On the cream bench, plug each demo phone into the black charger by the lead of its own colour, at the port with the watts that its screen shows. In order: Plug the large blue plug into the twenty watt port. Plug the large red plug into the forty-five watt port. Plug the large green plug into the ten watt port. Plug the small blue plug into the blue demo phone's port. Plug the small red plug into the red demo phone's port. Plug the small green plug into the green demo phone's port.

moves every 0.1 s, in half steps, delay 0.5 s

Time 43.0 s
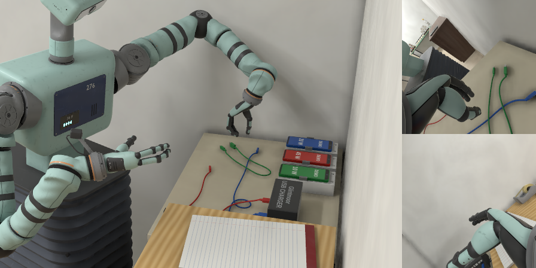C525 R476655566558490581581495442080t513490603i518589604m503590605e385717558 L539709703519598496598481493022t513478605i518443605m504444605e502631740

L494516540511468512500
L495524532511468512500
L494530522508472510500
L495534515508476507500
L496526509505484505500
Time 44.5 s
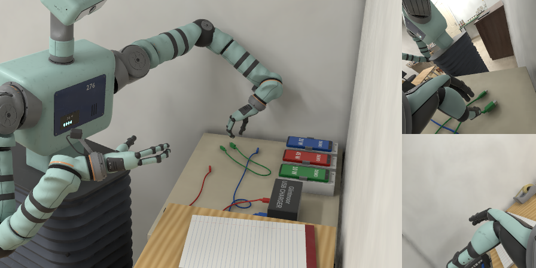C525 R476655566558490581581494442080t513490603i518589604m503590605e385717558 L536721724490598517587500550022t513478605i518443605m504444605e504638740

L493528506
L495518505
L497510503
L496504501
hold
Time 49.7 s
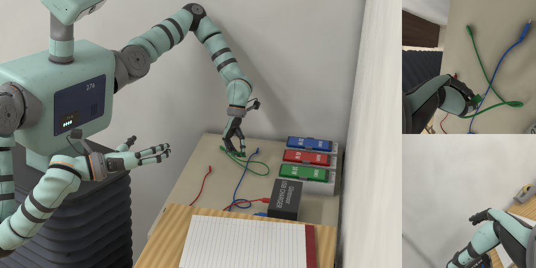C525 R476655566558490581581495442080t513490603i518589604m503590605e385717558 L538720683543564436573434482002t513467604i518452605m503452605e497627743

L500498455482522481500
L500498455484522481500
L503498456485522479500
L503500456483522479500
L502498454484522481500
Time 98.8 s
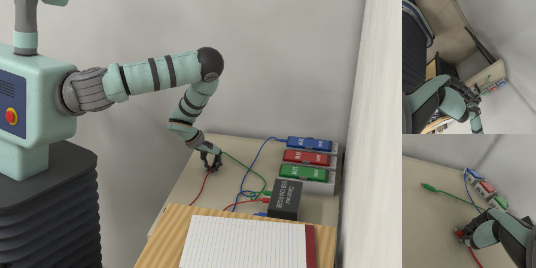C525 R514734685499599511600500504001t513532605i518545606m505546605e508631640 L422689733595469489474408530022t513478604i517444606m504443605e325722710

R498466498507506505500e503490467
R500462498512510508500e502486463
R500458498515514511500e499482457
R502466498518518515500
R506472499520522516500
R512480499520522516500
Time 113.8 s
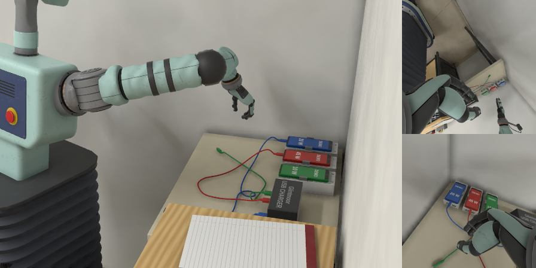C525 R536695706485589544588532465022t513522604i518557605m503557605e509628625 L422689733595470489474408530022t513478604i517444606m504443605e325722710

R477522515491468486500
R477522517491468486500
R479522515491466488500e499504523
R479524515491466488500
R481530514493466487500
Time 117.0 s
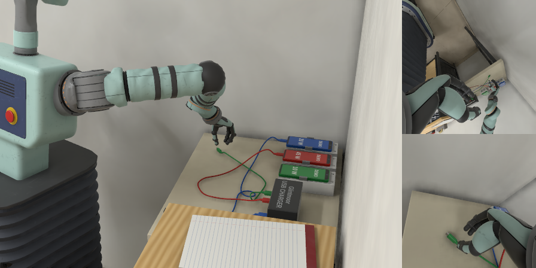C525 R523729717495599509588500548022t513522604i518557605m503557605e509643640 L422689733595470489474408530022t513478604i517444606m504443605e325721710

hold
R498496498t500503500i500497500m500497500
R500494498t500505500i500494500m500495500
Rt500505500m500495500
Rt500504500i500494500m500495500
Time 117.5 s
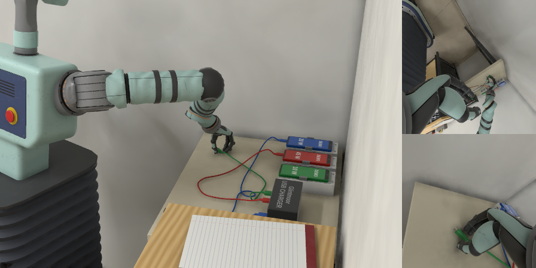C525 R523734718496599509588499548022t513522604i518557605m503557605e509647642 L422689733595469489474408530022t513478604i517444606m504443605e325721710

Rt500504500i500494500m500495500
Rt500504500i500494500m500495500
Rt500504500i500493500m500495500
Rt500504500m500495500
Rt500499500i500499499m500494500
Rt500505499i499493498m500498499
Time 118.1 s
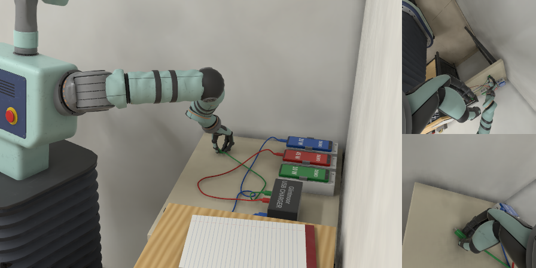C525 R523734718495599509588500548007t513529604i518548606m503549605e509646642 L422689733595469489474408530022t513478604i517444606m504443605e325721710

Rt501516495i499487495m500495497
Rt502526490i498483492m501493495
Rt503528487i498482491m501491495
Rt503527488
Rt503527488m500492496
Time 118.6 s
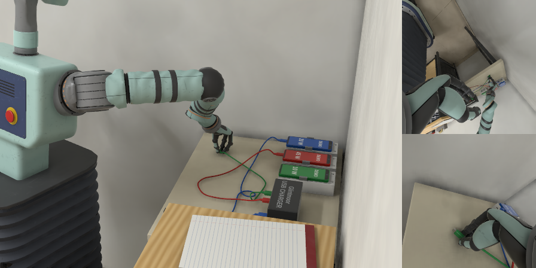C525 R523734718495599509588499548003t513528605i518544606m503544606e509646642 L422689733595469489474408530022t513478604i517444606m504443605e325721710

hold
hold
hold
R498490498
R498482498500500502500
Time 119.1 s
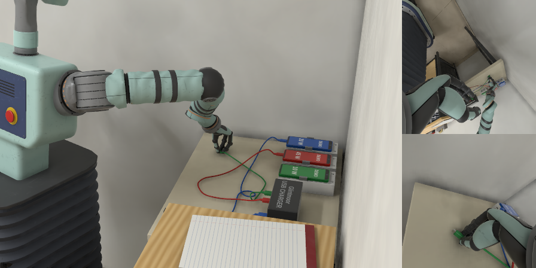C525 R523734718495599509588500548001t512530605i518543606m504544605e509646642 L422689733595469489474408530022t513478604i517444606m504443605e325721710

R498474498503504503500
R500466498505506505500
R500462498508512510500
R500462498511516514500
R501466496512520518500
R502472491514522519500
R505480487516524519500
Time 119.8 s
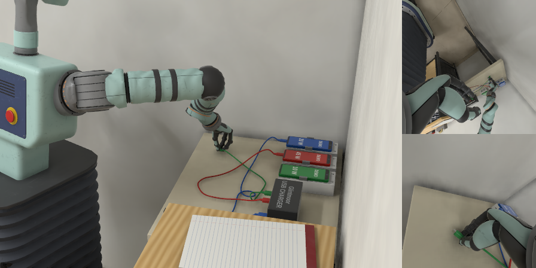C525 R523730718494599511589501546001t512530605i518543606m504544605e510644640 L422689733595469489474408530022t513478604i517444606m504443605e325721710

R509484484517524521500
R511490477515524521500
R512494473515524521500
R512496473517524521500
R514498472516522519500
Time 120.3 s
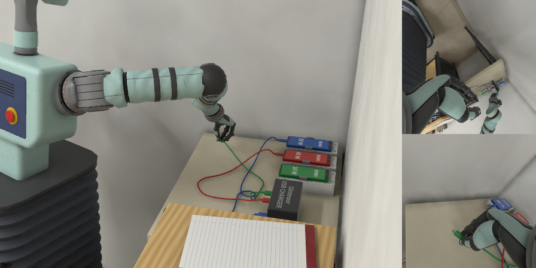C525 R523722717482595524595510530001t512530605i518543606m504544605e511641633 L422689733595469489474408530022t513478604i517444606m504443605e325721710

R514498472514522519500
R512498473515524521500
R512498473517524521500
R512496471516524519500
R512496471514524519500
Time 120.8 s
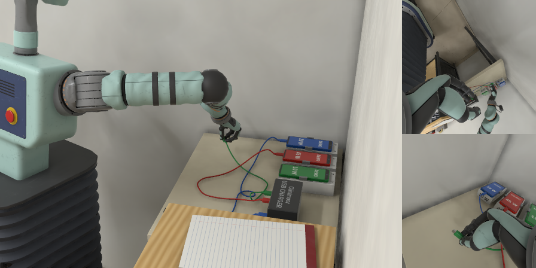C525 R527720711471585544596527511001t512530605i518543606m504544605e511642623 L422689733595469489474408530022t513478604i517444606m504443605e325721710

R512498473515524521500
R512498473517524521500
R511498473516524519500
R511498473514522519500
R511498473514522519500
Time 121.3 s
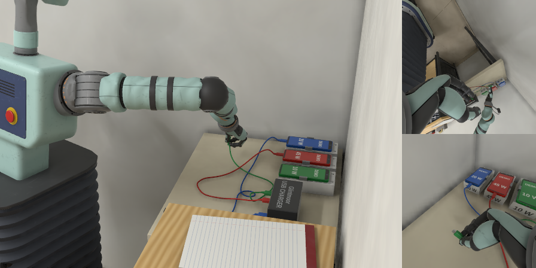C525 R531720704468570564588547493001t512530605i518543606m504544605e511643613 L422689733595469489474408530022t513478604i517444606m504443605e325721710

R511498473517524521500e497498484
R511498473517524521500
R511498473514524519500
R511498473514524519500
R509498474517524521500
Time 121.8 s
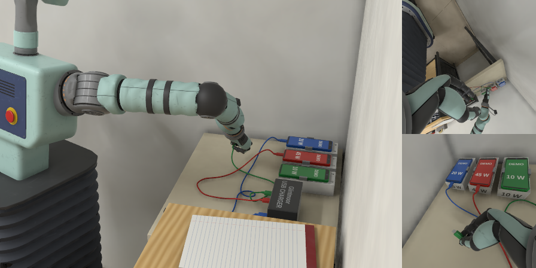C525 R535720698471555578576563484001t512530605i518543606m504544605e509644606 L422689733595469489474408530022t513478604i517444606m504443605e325721710

R509496474516522519500
R511498475514522519500
R509498476515524521500
R509498474517524521500
R509498474516524519500
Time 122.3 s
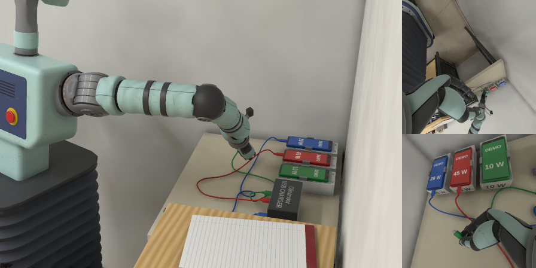C525 R539720690483535592555581479001t512530605i518543606m504544605e508643600 L422689733595470489474408530022t513478604i517444606m504443605e325722710

R509498476514524519500
R509496476515522521500
R509496476517522521500
R509498476516524519500
R509498476516524519500
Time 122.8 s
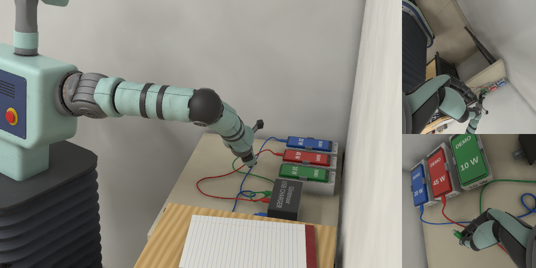C525 R543720684497521598535592481001t512530605i518543606m504544605e506645594 L422689733595470489474408530022t513478604i517444606m504443605e325722710

R509496477516524519500
R511500477514522519500
R514506481512518516500
R519514482508514510500
R525520484508510508500
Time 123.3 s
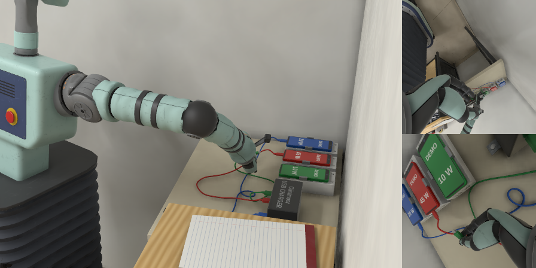C525 R547719677517508598513599490001t512530605i518543606m504544605e503650587 L422689733595470489474408530022t513478604i517444606m504443605e325722710

R526522488
R523518491
R516510497500502500500
R510502498
hold
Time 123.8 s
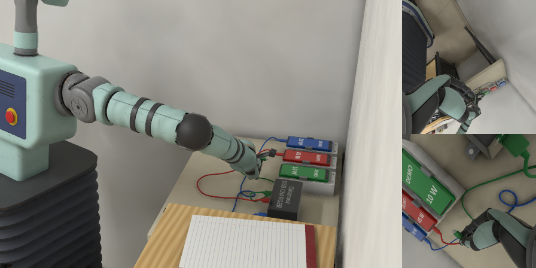C525 R554723672533501594496600501001t512530605i518543606m504544605e500658583 L422689733595470489474408530022t513478604i517444606m504443605e325722710

hold
hold
R498498498498500502500
R500498498499498506500
R502498498498498511500
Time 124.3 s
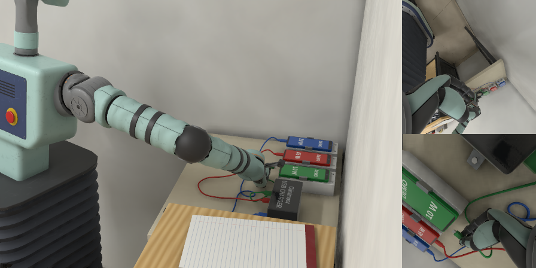C525 R558726670534500594495600501001t512530605i518543606m504544605e500663584 L422689733595470489474408530022t513478604i517444606m504443605e325722710

R502498498497498515500
R500498498499496513500
R500498498500498508500
R500496498499500504500
hold
hold
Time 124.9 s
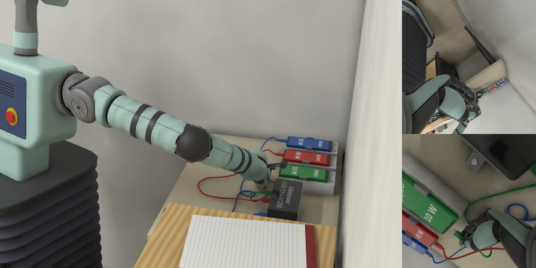C525 R559727670533504594489599500001t512530605i518543606m504544605e501662586 L422689733595470489474408530022t513478604i517444606m504443605e325722710

hold
R498496500496500499500
R500496500493498497500
R503494497
R503494497
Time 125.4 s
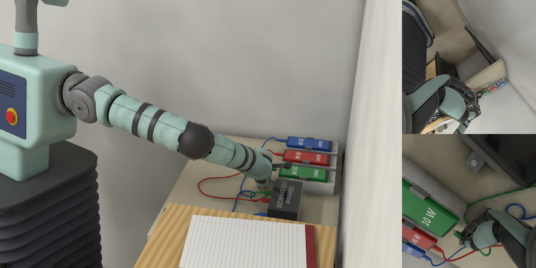C525 R559727670532506595483599499001t512530605i518543606m504544605e501662587 L422689733595470489474408530022t513478604i517444606m504443605e325722710

R503496497
R503496497
R503494497
R503494497
R505494497
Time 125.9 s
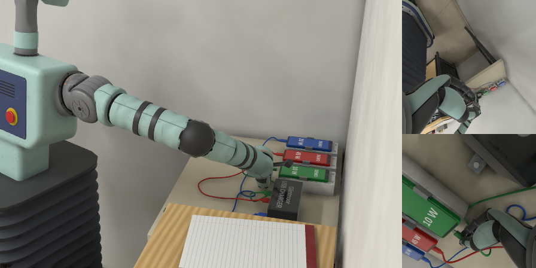C525 R560727670531509595484599496001t512530605i518543606m504544605e502661588 L422689733595470489474408530022t513478604i517444606m504443605e325722710

R507494496
R509494496
R510494498500502498500
hold
hold
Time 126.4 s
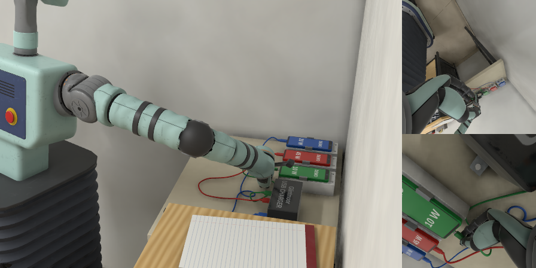C525 R561727669531509595484599496001t510530605i517543606m503544605e502661588 L422689733595469489474408530022t513478604i517444606m504443605e325722710

hold
R509494496t506528487i498480490m501491495
R511494495
R514492497m500490495
R514492497
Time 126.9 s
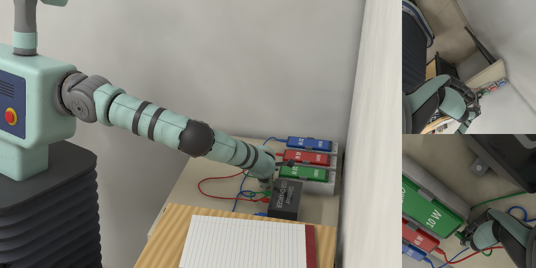C525 R561727669531509595484599496001t510531605i517543606m503544605e502661588 L422689733595469489474408530022t513478604i517444606m504443605e325722710

hold
hold
R507494496
hold
hold
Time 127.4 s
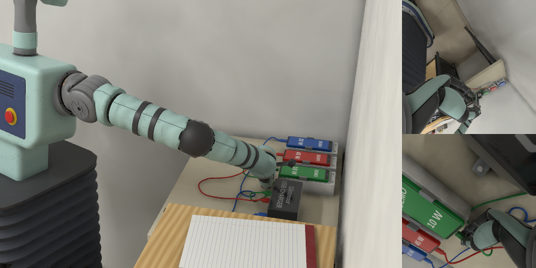C525 R562726669531509595484599496000t509531604i518544606m503545606e502662589 L422689733595469489474408530022t513478604i517444606m504443605e325722710

R502494500
R498494500
R498494500
hold
hold
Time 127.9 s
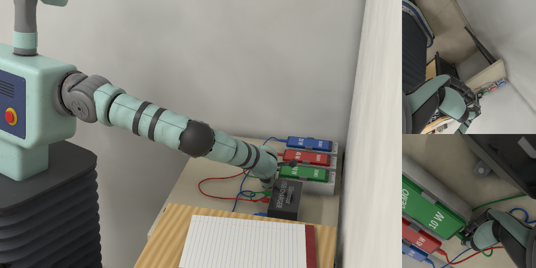C525 R562727669531509595484599496000t509532604i518544606m502545606e502662589 L422689733595469489474408530022t513478604i517444606m504443605e325722710

R496494499
R494494499
hold
hold
hold
R496496501t505525489i498482492m502493496
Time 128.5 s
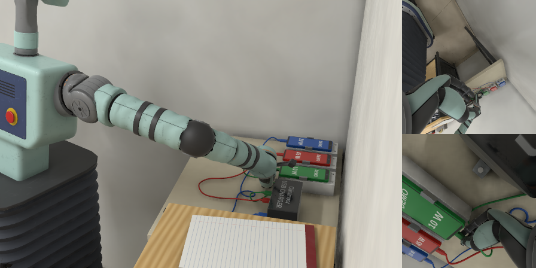C525 R562727669531509594484599496000t510531604i518544606m502544605e502661588 L422689733595470489474408530022t513478604i517444606m504443605e325722710

Rt503510496i499496498m501502499
Rt502492500i500512500m500513500
Rt502485500i500517499m500516500
R498496498t502484500i500518498m500516500
Rt501491500i500510499m501508500
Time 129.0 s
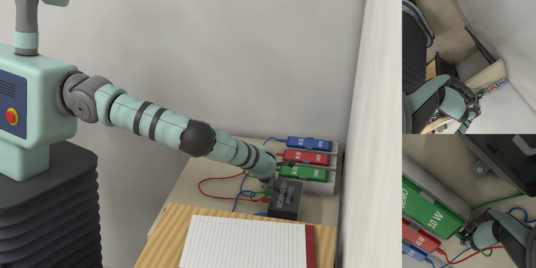C525 R562727669532509594484599496000t510531605i518544606m502544605e502661588 L422689733595470489474408530022t513478604i517444606m504443605e325722710

R496494493i500503500
R495494485498500500500
R491488479494500501500
R487480478490500502500t500501500
R488470480482500504500
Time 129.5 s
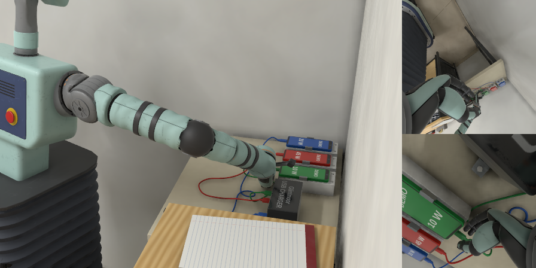C525 R562726669532509594484599496030t513518604i518561605m503560605e502661588 L422689733595469489474408530022t513478604i517444606m504443605e325722710

R486464485475498507500m500499500
R484460491471498508500
R483456496467500507500
R484458499465500508500
R482458504465500510500
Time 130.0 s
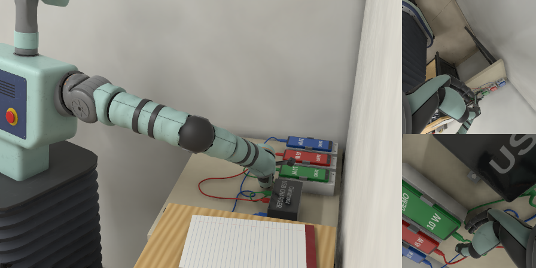C525 R560724664532515594483598490032t513517604i518562605m504562605e502652586 L422689733595470489474408530022t513478604i517444606m504443605e325722710

R481460506463500510500
R483460508463500508500
R485464507469500507500
R485470507475500506500
R487476505480500504500
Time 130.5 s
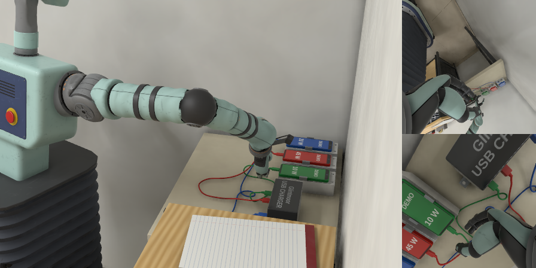C525 R556715662529544585476590462031t513517604i518562605m504561605e503638589 L422689733595469489474408530022t513478604i517444606m504443605e325722710

R491484504486500503500
R496490501
R498494500
hold
hold
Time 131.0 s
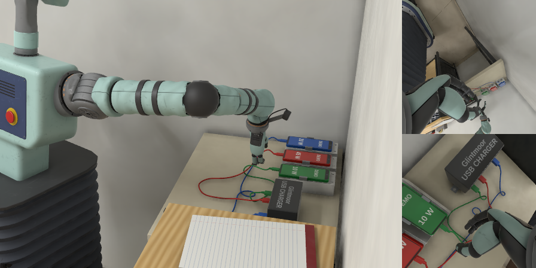C525 R552707663526568569471574439031t513517604i518562605m504561605e505637593 L422689733595470489474408530022t513478604i517444606m504443605e325722710

hold
hold
R496496501
hold
hold
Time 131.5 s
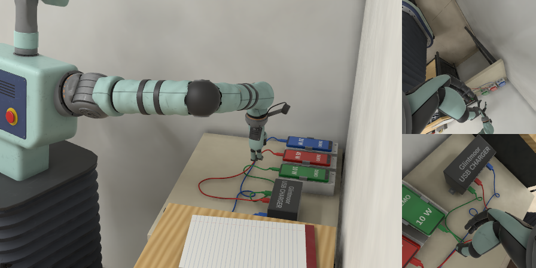C525 R552706664525571566470571436031t513517604i518562605m504561605e505637594 L422689733595470489474408530022t513478604i517444606m504443605e325722710

hold
hold
hold
hold
hold
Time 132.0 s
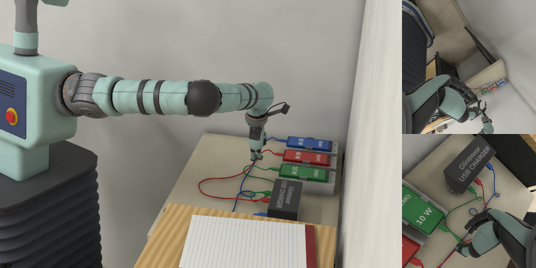C525 R552706664525571566470571436031t513517604i518562605m504561605e505637594 L422689733595470489474408530022t513478604i517444606m504443605e325722710

done
